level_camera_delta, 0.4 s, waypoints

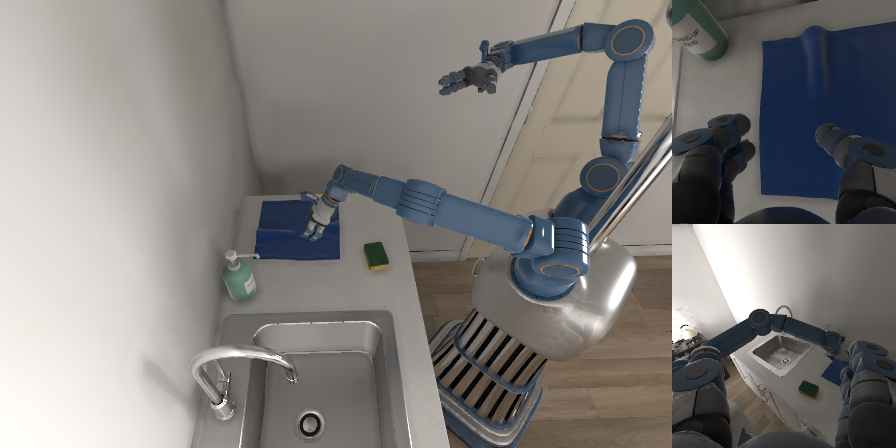R 367 504 980, -66 7 -75, -71 28 65, 115, tips 0 -72 116, 15 70 117, -15 70 117. L -89 898 815, -55 83 -11, -2 12 99, 60, tips 0 42 116, 16 -40 118, -15 -41 118. Camera 1919, 0 74 67, 100 0 0

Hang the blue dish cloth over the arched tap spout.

R500500500 L454575499500501500500t500500500i500501500m500500500
